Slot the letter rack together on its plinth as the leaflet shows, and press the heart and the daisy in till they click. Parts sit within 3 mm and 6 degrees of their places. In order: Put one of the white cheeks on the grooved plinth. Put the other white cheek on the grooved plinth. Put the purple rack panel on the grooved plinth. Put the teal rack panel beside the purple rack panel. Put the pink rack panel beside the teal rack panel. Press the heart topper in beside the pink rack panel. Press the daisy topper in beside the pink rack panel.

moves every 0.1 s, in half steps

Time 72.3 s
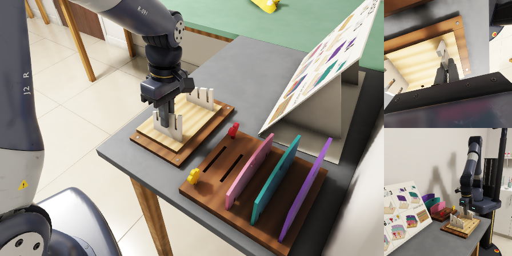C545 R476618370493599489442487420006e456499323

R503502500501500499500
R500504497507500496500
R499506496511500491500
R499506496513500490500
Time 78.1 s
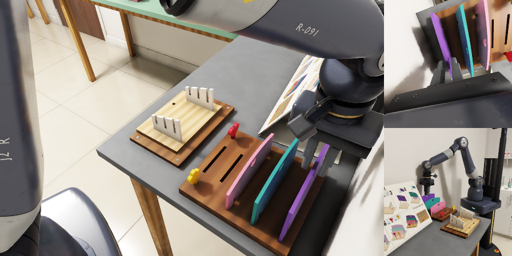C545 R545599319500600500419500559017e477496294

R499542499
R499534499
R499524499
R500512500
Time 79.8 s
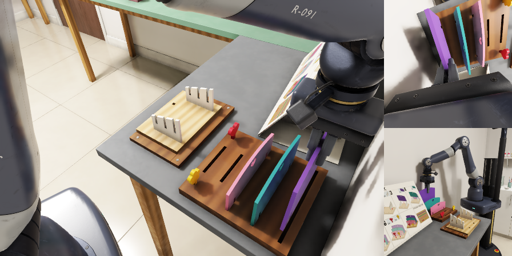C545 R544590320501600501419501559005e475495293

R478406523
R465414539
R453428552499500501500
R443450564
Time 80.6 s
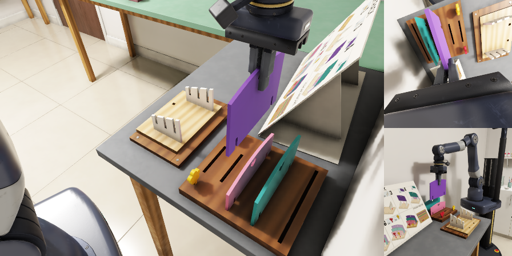C545 R521573346501600500419501559005e458489296

R433518574
R434520573
R433520574
R432520573
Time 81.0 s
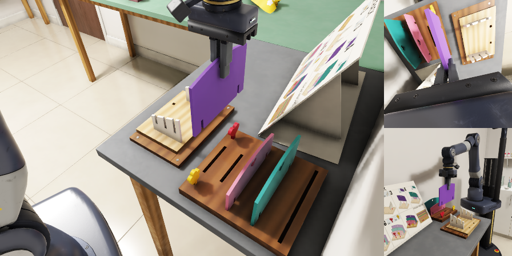C545 R506577362501600500419501559005e455490301

R434520570
R439520566
R448518556
R462516542
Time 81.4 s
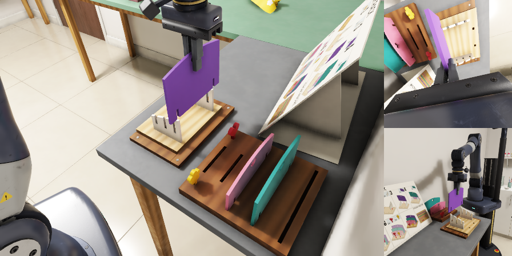C545 R494582376500600500419500559005e454491308

R476514527
R489508511
hold
R500498497
hold
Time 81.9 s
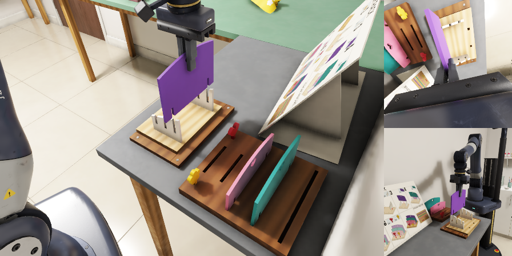C545 R491584379500600500419500559005e453492311

hold
hold
hold
R501498496
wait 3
R503504497
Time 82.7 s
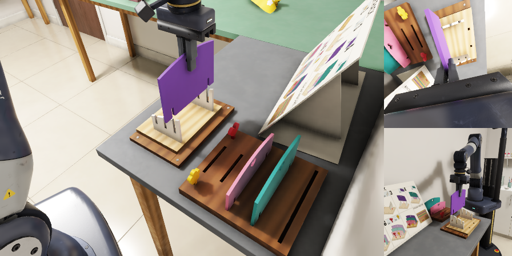C545 R492583378500600500419500559005e453492311

R504510499
R503518500
R501526499
R500530497
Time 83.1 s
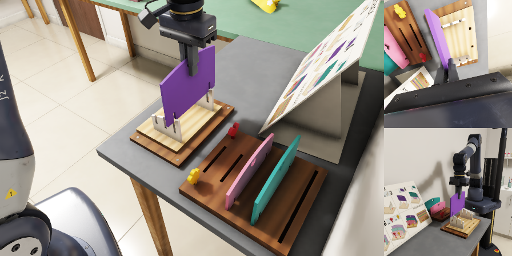C545 R492588379500600500419500559005e455493312

R500530497
R500530497
R500528497
R499528499
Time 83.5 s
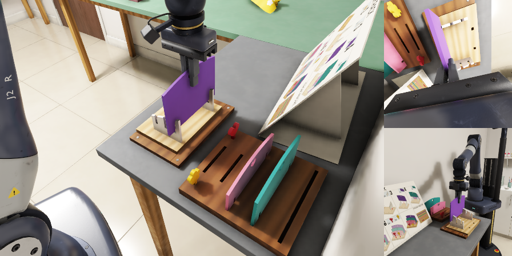C545 R492594379500600500419500559005e456494315

R499530499
R500530497
R501526499
R500522497
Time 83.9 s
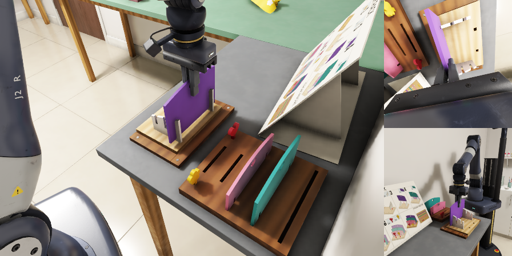C545 R492601379500600500419500559005e458496317

R500514497
R500504497
hold
hold
R501498499500500500500
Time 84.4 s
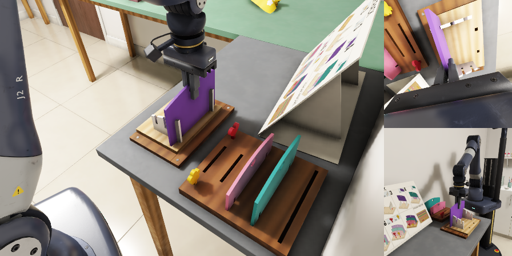C545 R492603379500600501419500559005e458496318

hold
hold
hold
R499500499500500500512
hold
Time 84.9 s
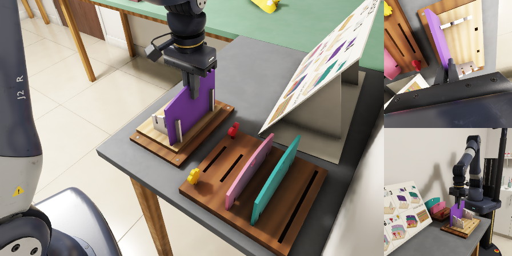C545 R492603379500600501419500559005e458496318

hold
hold
hold
hold
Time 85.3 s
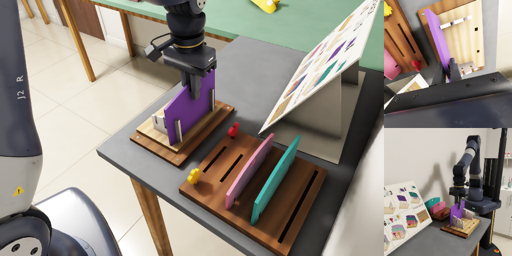C545 R492603379500600501419500559017e458496318

hold
hold
R501490499
R501470499
R500446497
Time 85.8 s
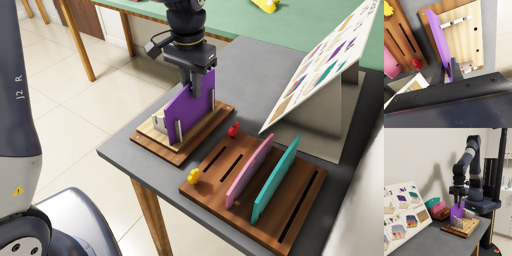C545 R492600379500600501419500559017e457496317

R501430496
R510428487
R526442464
R546466441
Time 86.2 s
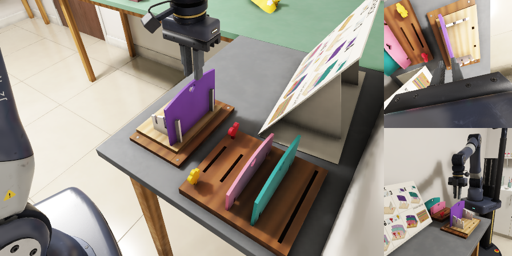C545 R495586375500600501419500559017e455492310

R557496427499500501500
R563514419
R564522417
R564526417
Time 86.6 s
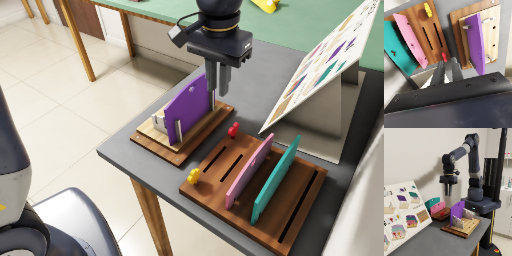C545 R507587361500600501419499559017e458491303

R564526417
R563526419
R564528420
R561528423
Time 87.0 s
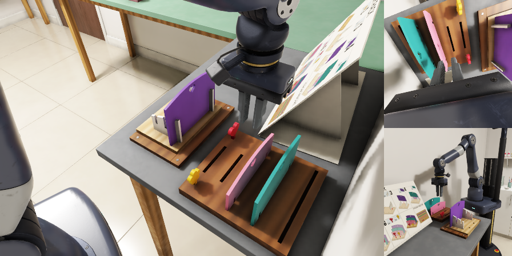C545 R521593343500600501419499559017e465492299

R557526427
R547524437
R535520456
R519514474
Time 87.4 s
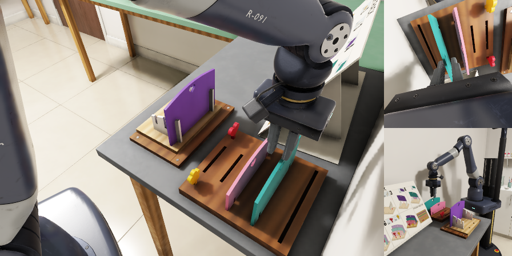C545 R533599329500600500419499559017e471494297

hold
R500502497
hold
hold
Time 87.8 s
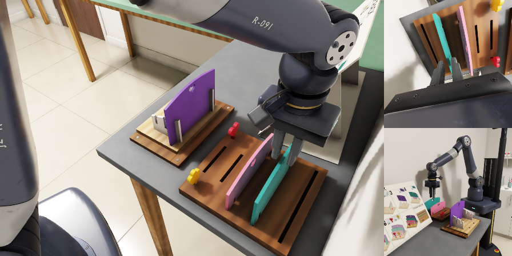C545 R535601327500600500419500559017e472494297

hold
hold
hold
R497498500
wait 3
R499514499
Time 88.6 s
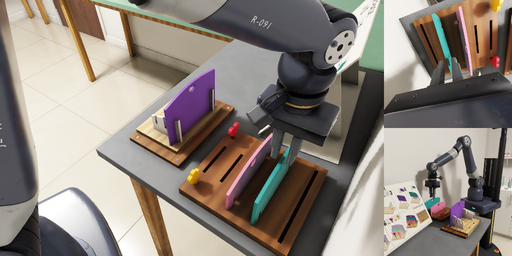C545 R534601327500600500419500559017e472494297

R499530499501500499500
R499538499
R500538500
R499532499
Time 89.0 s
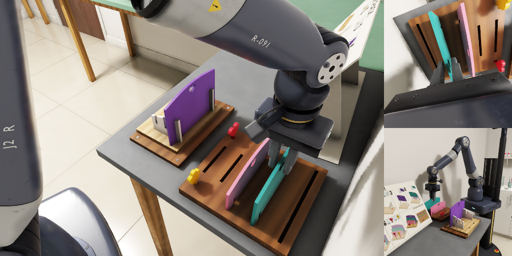C545 R534608327501600501419500559017e476496298

R499522499
R500512497
hold
R500498500
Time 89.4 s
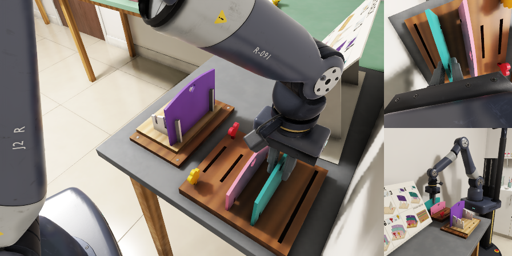C545 R534612327501600501419500559017e477497299

hold
hold
hold
R499498499500500500483
hold
